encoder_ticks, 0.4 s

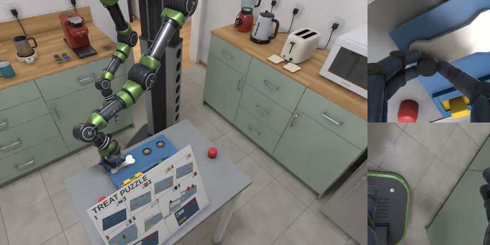R joints 1 -30 95 30 -62 55, 278 -205 720, 32 -22 -92, 21 -93 29, 126, tips 0 -75 146, 12 74 147, -12 74 147. L joints -10 42 42 -31 -110 -52, 651 176 917, 0 0 -100, -53 85 0, 18, tips 0 18 144, 12 -17 146, -12 -17 146. Torso joints 727. Base. Camera 1088 693 1826, -65 -27 -71, -43 90 4
2057,1706,3130,2385,1344,2679,126,0,-75,146,12,74,147,-12,74,147,1937,2525,2527,1700,795,1453,18,0,18,144,12,-17,146,-12,-17,146,727,0,0,2048

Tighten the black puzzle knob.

2057,1707,3130,2385,1343,2679,126,0,-75,146,12,74,147,-12,74,147,1918,2396,2751,1596,1012,1001,3,0,4,139,12,-5,142,-12,-7,143,727,0,0,2048
